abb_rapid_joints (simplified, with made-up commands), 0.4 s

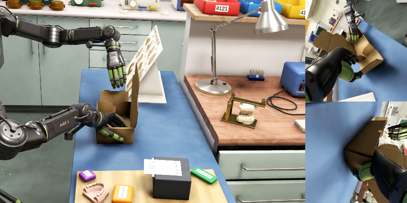R joints 43 42 -66 100 37 -34 -46, 551 -115 24, 77 -11 -63, 3 99 -13, 5, tips 12 35 123, 21 56 124, 3 54 125, -12 52 121, -28 55 109. L joints 56 41 -47 80 96 -75 -71, 540 180 121, 20 -11 -97, 5 99 -10, 34, tips 15 -22 125, 21 -71 126, 4 -71 126, -12 -72 122, -27 -74 109. Torso joints 439. Base. Camera 457 -1359 778, 15 89 -43, 99 -13 8
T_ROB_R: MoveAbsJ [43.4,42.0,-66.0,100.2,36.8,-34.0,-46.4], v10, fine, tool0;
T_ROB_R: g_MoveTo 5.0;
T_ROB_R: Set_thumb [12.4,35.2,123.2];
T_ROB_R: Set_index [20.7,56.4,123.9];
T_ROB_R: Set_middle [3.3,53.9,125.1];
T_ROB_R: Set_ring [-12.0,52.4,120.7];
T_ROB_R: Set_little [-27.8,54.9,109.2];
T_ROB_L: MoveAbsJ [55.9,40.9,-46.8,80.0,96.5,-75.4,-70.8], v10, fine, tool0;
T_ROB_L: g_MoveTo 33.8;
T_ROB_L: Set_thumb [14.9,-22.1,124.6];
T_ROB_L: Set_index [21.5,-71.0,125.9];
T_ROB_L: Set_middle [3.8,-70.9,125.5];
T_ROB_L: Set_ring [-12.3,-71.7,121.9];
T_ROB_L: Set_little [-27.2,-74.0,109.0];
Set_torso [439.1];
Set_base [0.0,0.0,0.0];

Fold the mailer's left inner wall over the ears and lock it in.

T_ROB_R: MoveAbsJ [42.6,41.8,-66.3,99.1,36.3,-32.5,-46.9], v20, fine, tool0;
T_ROB_R: g_MoveTo 0.1;
T_ROB_R: Set_thumb [16.6,52.3,117.4];
T_ROB_R: Set_index [20.3,51.3,121.7];
T_ROB_R: Set_middle [4.2,48.3,122.4];
T_ROB_R: Set_ring [-11.7,52.6,121.1];
T_ROB_L: MoveAbsJ [53.8,40.2,-47.0,79.0,95.9,-73.8,-72.5], v40, fine, tool0;
T_ROB_L: Set_thumb [14.6,-22.4,124.0];
T_ROB_L: Set_index [21.5,-71.2,125.9];
T_ROB_L: Set_middle [3.6,-71.2,125.7];
T_ROB_L: Set_ring [-12.3,-71.9,122.0];
T_ROB_L: Set_little [-27.3,-74.2,109.0];
